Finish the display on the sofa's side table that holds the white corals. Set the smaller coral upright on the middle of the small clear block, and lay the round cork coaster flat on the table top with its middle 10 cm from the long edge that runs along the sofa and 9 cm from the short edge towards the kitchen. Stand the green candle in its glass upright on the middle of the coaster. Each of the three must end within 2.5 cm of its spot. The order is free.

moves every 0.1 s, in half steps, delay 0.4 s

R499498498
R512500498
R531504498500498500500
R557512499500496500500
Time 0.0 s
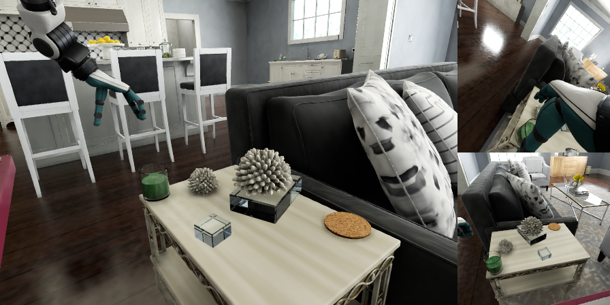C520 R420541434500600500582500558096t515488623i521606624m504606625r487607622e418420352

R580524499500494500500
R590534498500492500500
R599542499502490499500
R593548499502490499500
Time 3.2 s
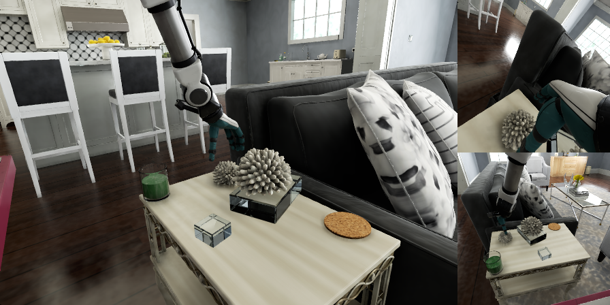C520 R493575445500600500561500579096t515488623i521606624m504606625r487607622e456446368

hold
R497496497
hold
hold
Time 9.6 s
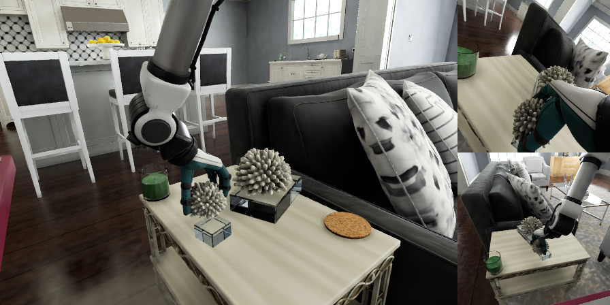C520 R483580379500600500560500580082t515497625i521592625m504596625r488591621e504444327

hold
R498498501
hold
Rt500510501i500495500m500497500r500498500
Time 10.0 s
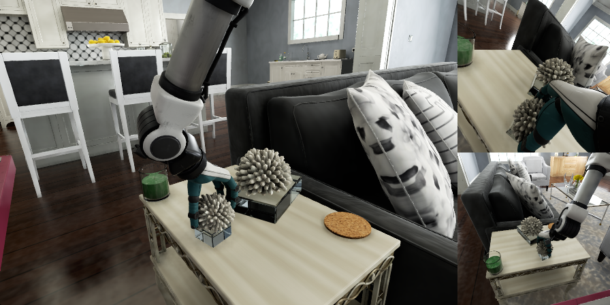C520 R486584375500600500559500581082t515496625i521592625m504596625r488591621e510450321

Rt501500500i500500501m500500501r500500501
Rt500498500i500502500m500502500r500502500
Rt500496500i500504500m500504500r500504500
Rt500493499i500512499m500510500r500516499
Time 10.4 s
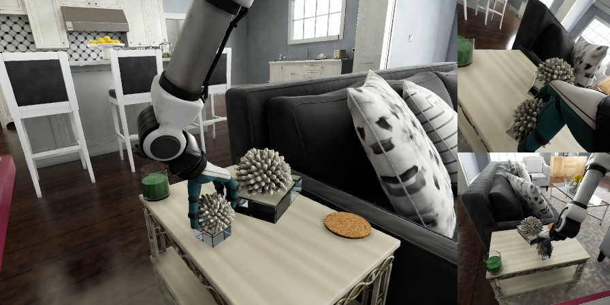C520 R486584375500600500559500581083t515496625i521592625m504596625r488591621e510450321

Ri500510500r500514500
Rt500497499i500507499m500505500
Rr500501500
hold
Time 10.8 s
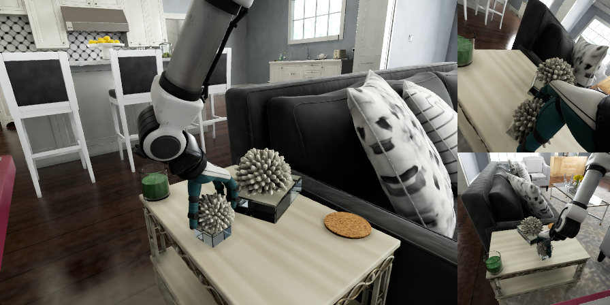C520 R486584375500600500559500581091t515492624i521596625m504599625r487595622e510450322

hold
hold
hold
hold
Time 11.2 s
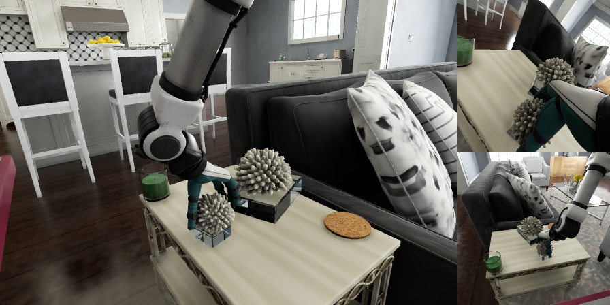C520 R486584375500600500559500581096t516488623i522606624m504606626r487607621e510450322

hold
hold
hold
hold
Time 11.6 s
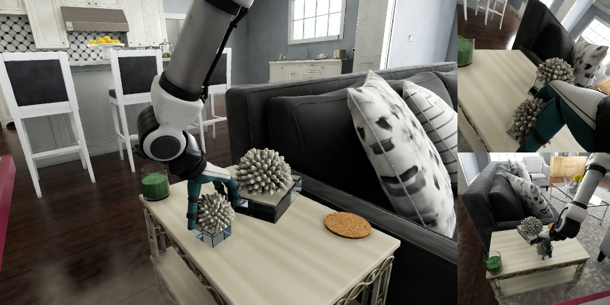C520 R486584375500600500559500581096t516488623i522606624m504606626r487607621e510450322

hold
hold
hold
hold
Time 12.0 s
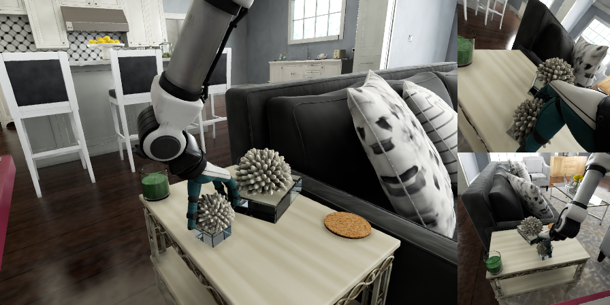C520 R486584375500600500559500581096t516488623i522606624m504606626r487607621e510450322

hold
hold
hold
hold
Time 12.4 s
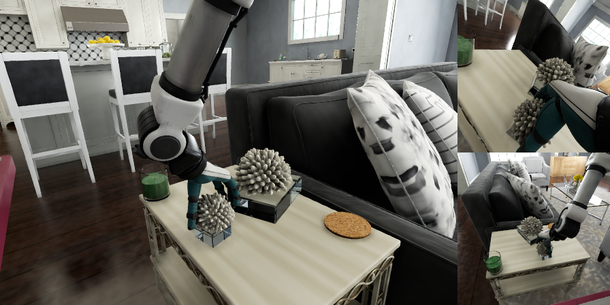C520 R486584375500600500559500581096t516488623i522606624m504606626r487607621e510450322

hold
hold
hold
R498478501
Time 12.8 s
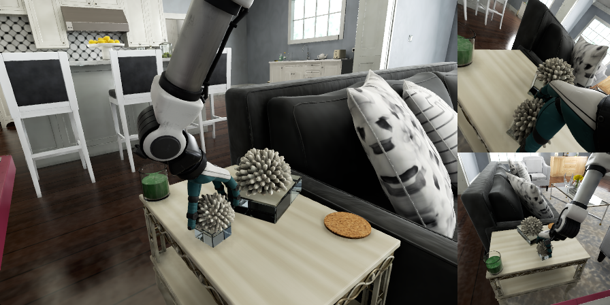C520 R486584375500600500559500581096t516488623i522606624m504606626r487607621e510450322

R499456498
R509438488
R524434477500498500500e489440427
R554456460500492500500e519470392
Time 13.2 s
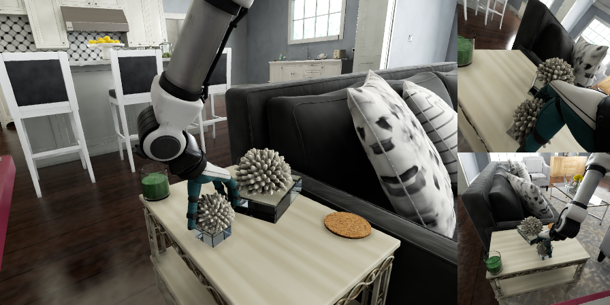C520 R486584375500600500559500581096t516488623i522606624m504606626r487607621e510450322

R579484447500488500500e546508363
R594504448500484500500e555536354
R601510454500482500500e548548358
R601514469500482500500e535552382
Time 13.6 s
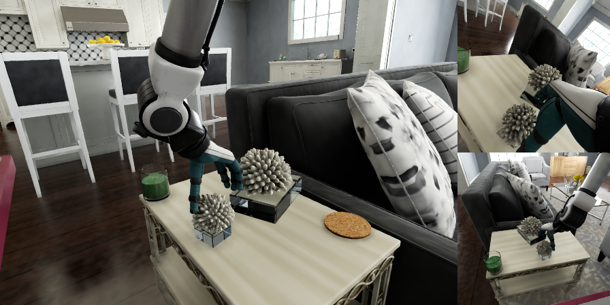C520 R490572372501600500558500581096t516488623i522606624m504606626r487607621e507439313

R602516481500482500500e527552408
R604518493500480500500e523550437
R603520504500480500500e517542471
R604520519502480499500e517534505
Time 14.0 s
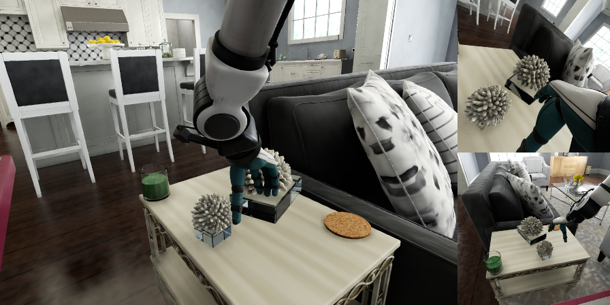C520 R510573361500600499548500588096t516488623i522606624m504606626r487607621e516444284

R600520531502480499500e514526540
R595522541500482500500
R589520549499484498500
R579518555501486497500
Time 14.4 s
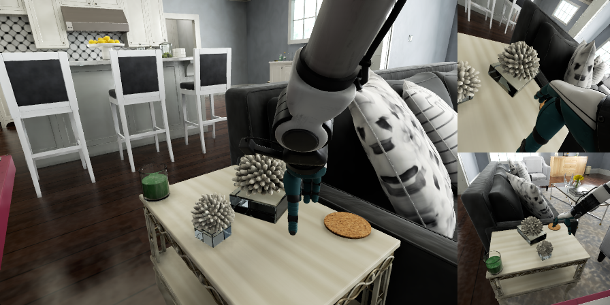C520 R533578361500600499534501594096t516488623i521606624m504606626r487607621e521453271

R565516553502488499500
R547514543
R525510529499496498500
R511504513
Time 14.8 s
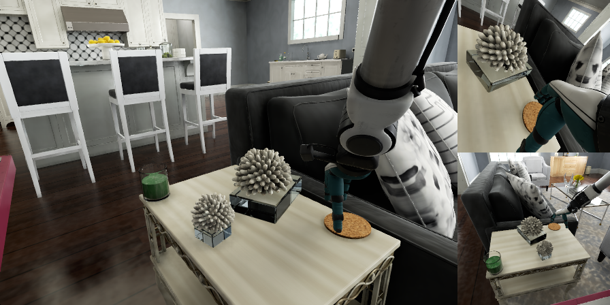C520 R553583370500600500522500598096t516488623i521606624m504606626r487607621e523457285

hold
hold
hold
R498496501
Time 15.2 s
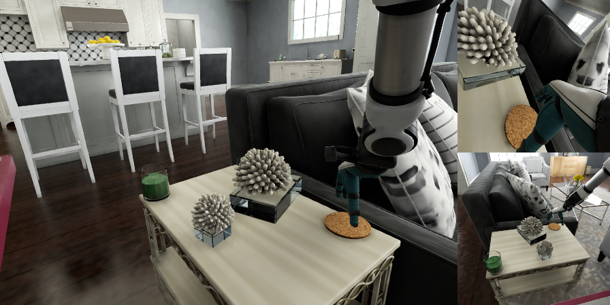C520 R562586378500600500516500599096t516488623i521606624m504606626r487607621e523462300

hold
hold
hold
Rt500496498i500505498m500502498r500501500
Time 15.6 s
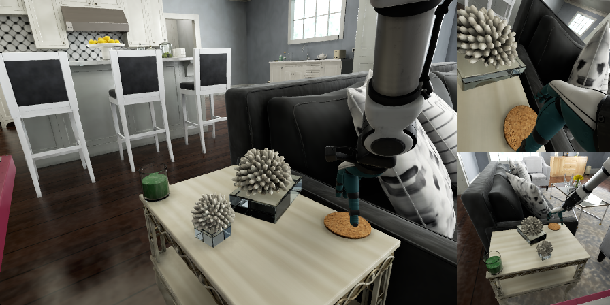C520 R562586378500600500516500599096t516488623i521606624m504606626r487607621e523462300

Rt500488494i500513493m500509494r500506497
Rt499482489i499517489m500513491r500512493
Rt498482488i500517486m500520486r500519486
Rt499488489m500514489r500514489
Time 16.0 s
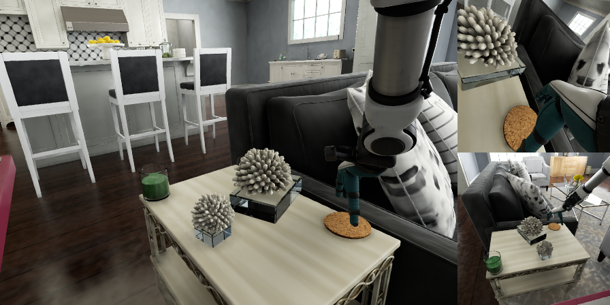C520 R562586378500600500517500599096t516488623i522606624m504607626r487607621e523462300

Rt500494493i500507494m500510492
Ri500503498r500506495
hold
Rt500504505i500492507m500493507r500493506
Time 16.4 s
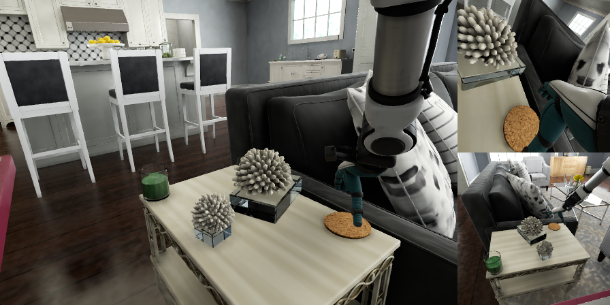C520 R562586378500600500517500599096t514468611i521625611m504624613r487623611e523462300

Rt500512510i500487510m500488510r500489510
Ri500486511m500487510r500488509
Rt500509506i500493504m500494504r500494504
Rt500505503i500495502m500495503r500496503
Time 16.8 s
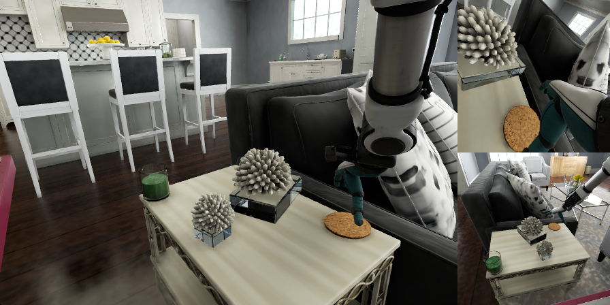C520 R562586378500600500517500599096t515464606i521630608m504630608r487630605e523462300

Rt500504502i500498501m500497502
Rt500497499i500497502m500499500r500498501
Rt500500499i500494503m500497501
Rt500498499i500501500m500499500
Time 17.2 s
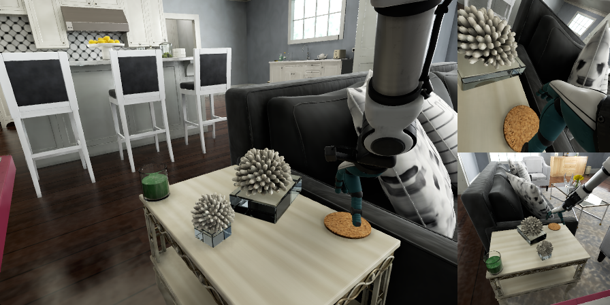C520 R562586378500600500517500599096t515477617i521615618m504618619r487617615e523462300

Rt500504502i500501500
Rt500508504i500497501m500499501
Rt500502501i500500499m500501500
Ri500502498m500501500
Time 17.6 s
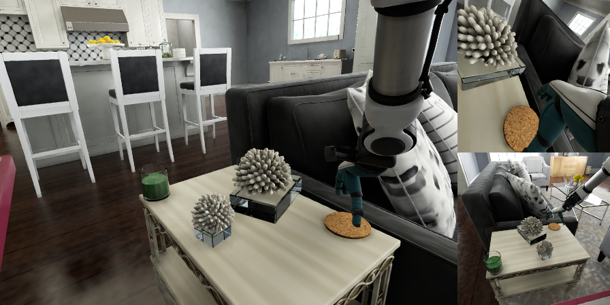C520 R562586378500600500517500599096t515478617i521610621m504614620r487615617e523462300

Ri500504499
Ri500502500
hold
hold
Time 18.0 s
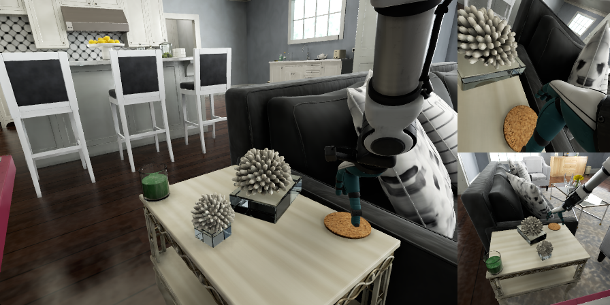C520 R562586378500600500517500599096t515482619i521611620m504614621r487615617e523462300

hold
hold
R497510503
R498524505502500499500
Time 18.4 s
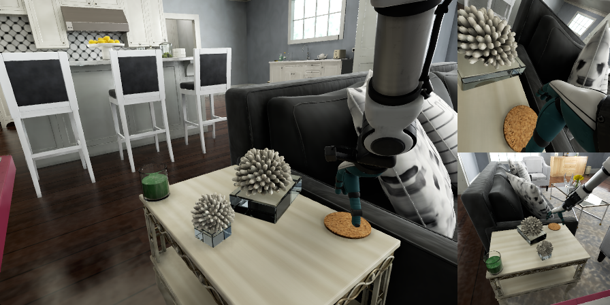C520 R562586378500600500517500599096t515480619i521614620m504615620r487615617e523462300

R498536505
R497538503
R497532503
R498520501
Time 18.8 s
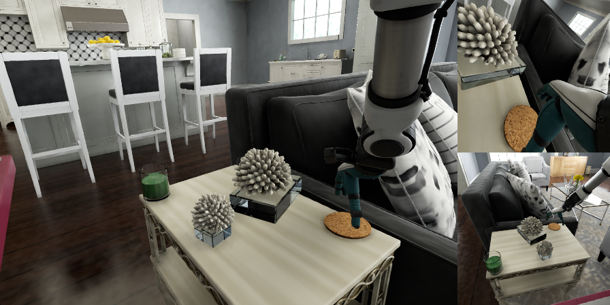C520 R562588379500600500517500599096t515480619i521614620m504615620r487615617e523463301

R497508499
hold
hold
hold
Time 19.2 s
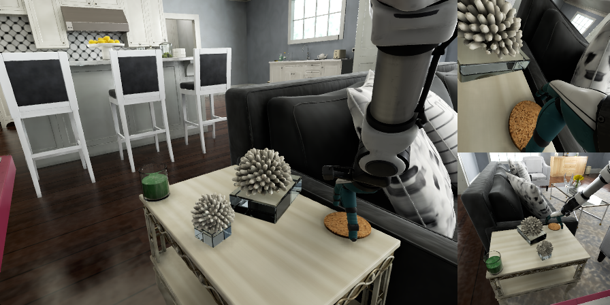C520 R562596379500600501517499599096t515480619i521614620m504615620r487615617e526471300

Rt500511506i500487506m500488505r500489505
hold
Rt500512504i500487504m500489503r500489503
Rt501504501i500498501m500493501r500493501
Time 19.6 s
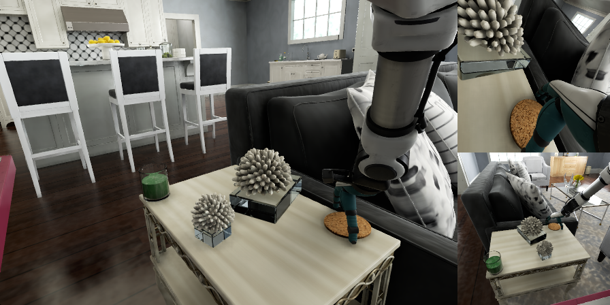C520 R562597379500600501517499599096t515480619i521614620m504615620r487615617e526472300

R498498501i500497500r500495500
Rt501500500m500499500r500495500
Rt500501500i500496501m500501500
Rt500506502i500498500m500496500r500495500
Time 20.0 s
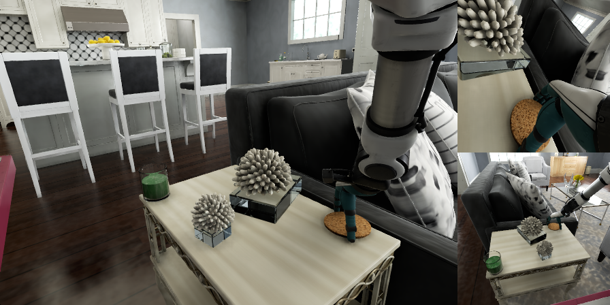C520 R562596379500600501517499599096t515491624i521601625m504602625r488602621e526472300

Ri500497499r500495500
hold
Rm500498500
Rt499505501
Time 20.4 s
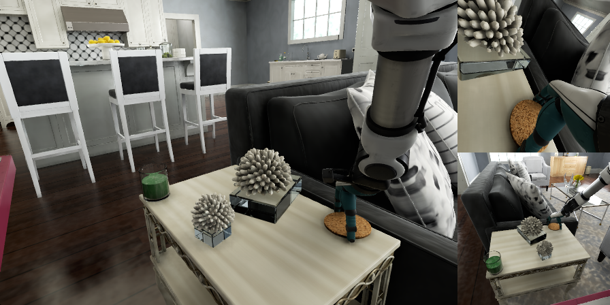C520 R562596379500600501517499599096t515489623i521599626m504601625r488597621e526472300

hold
R504498494
R517498483
R531498472
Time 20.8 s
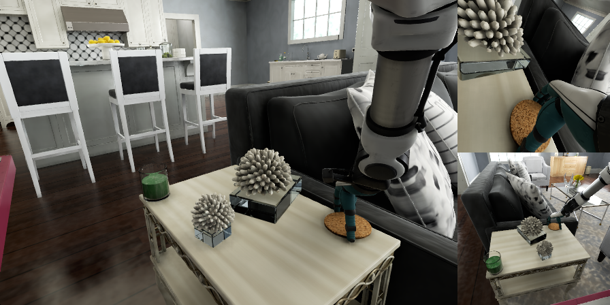C520 R562596379500600501517499599094t515490624i521598625m504599625r488593621e526472300

R539498465
R542498462
R544498461
R539498465
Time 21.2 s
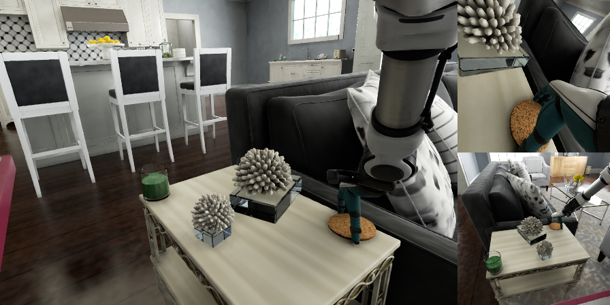C520 R565596377500600501517499599094t515490623i521598625m504599625r488593621e526472299

R529498475
R517498483
R506498494
hold
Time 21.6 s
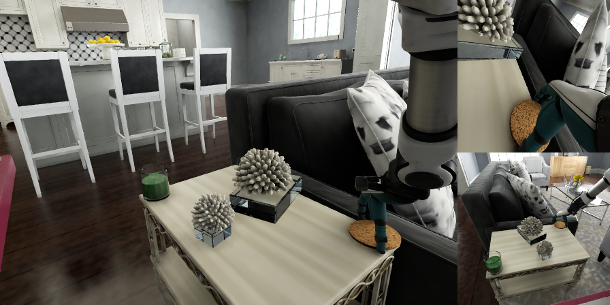C520 R574596369500600501517499599094t515489623i521598625m504599625r488593621e527473298

hold
hold
Rt499503501i500499500m500499500
Rt500499500i500499500m500499500r500499500
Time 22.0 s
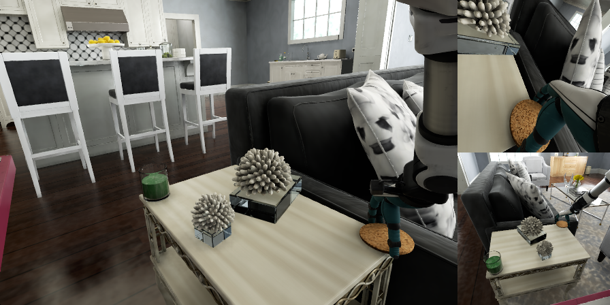C520 R577597366500600501517499599094t515489623i521598625m504599625r488593621e527474297

Rt500498499i500502500m500502500r500502500
Rt500497499i500503500m500505500r500505500
Rt500493497i500511497m500510498r500513500
Rt500496498i500509498m500508499r500513499
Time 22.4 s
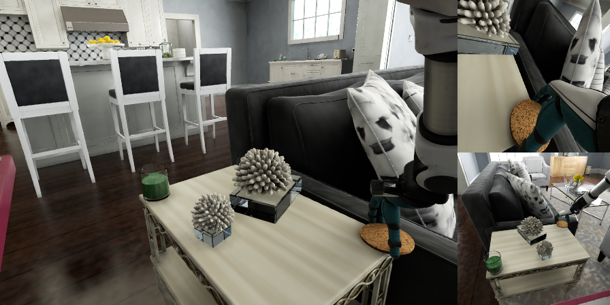C520 R577597366500600501517499599095t515489623i521599625m504600625r488593621e527474297

Rt500499499m500504499r500511498
Rt500502500i499500500r500505499
R498496501
Rt500501501i500499500
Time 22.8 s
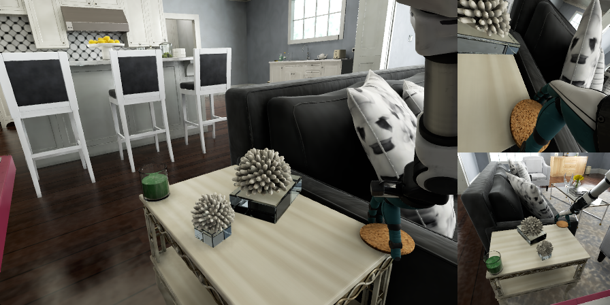C520 R577597366500600501517499599096t515484621i522606623m504607624r487602622e527474297

hold
hold
R499500498499500498500
R503506497499500492500
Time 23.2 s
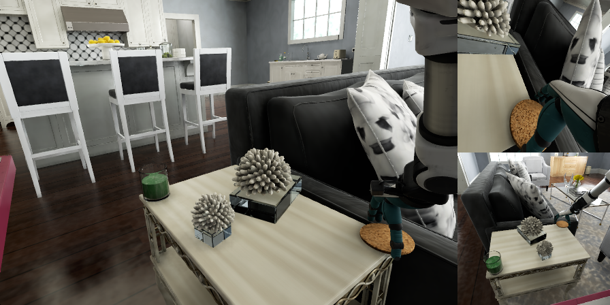C520 R577597366500600501517499599096t515485621i521608623m504609624r487610620e527474297

R502508495499500490500
R502508495499502492500
R499504498498500494500
R500500500499500496500
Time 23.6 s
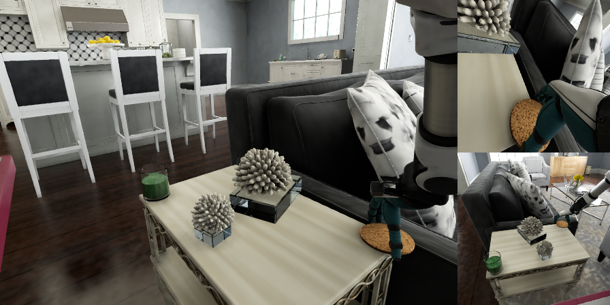C520 R577597366501600501517499599096t515485622i521608623m504609624r487610620e527474297

R498496501
hold
hold
Rt502506502i500495502m500494501r499505498
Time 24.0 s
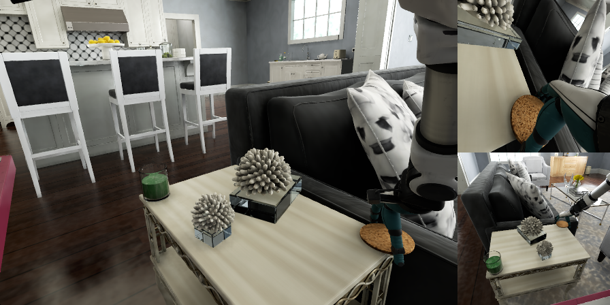C520 R578599365507600500517499599096t515485622i521608623m504609624r487610620e528476294

Rt502513504i501494502r498505498
Rt502512503i501494502m500494501r499505498
Rt502511503i501494502m500494501r499505498
Rt502510502i501494502m500494501r499505498
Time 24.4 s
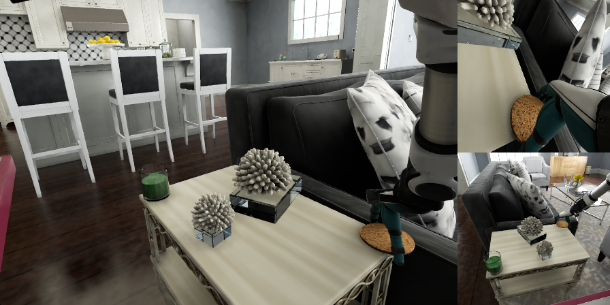C520 R578599365507600500517499599096t515485622i521608623m504609624r487610620e528476294

Rt503513502m499494500r499505497
Rt502512502m499494500r500505497
Rr500505497
Rt500511502i500495501r500505497
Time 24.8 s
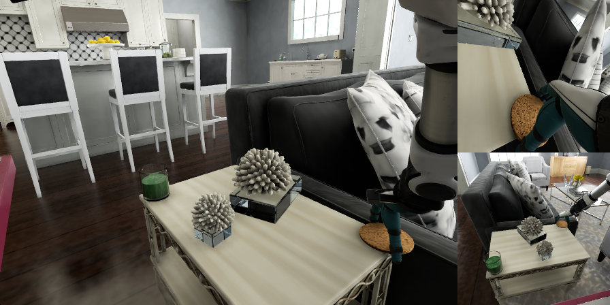C520 R579599365507600500517499599096t517492624i523606624m504602625r486617617e528476294

hold
hold
R498480501
R498464501
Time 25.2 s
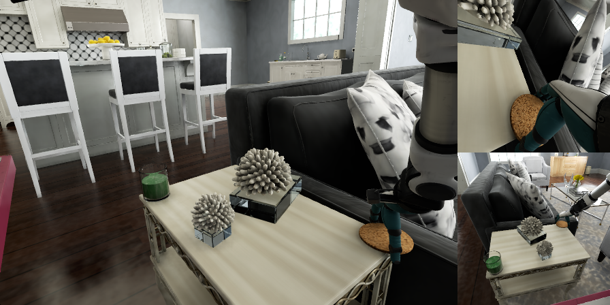C520 R578599365507600500517499599095t518493624i523606624m503600625r485624614e528476294

R498458501
R498466501
R498480501
hold
